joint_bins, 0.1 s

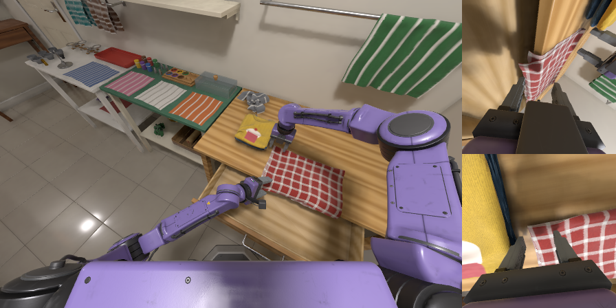R joints 104 27 45 73 -48 -67 -101, 607 -230 848, 6 -3 -100, -45 -89 0, 57. L joints 15 17 120 110 -148 -51 126, 402 -144 838, 42 -75 -52, 51 -28 81, 57. Torso joints 755. Base. Head 0 54. Camera 122 0 1461, 58 0 -81, 0 -100 0

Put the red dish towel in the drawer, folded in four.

132 131 126 133 125 130 130 154 135 128 125 129 136 117 125 154 128 128 128 128 128 128
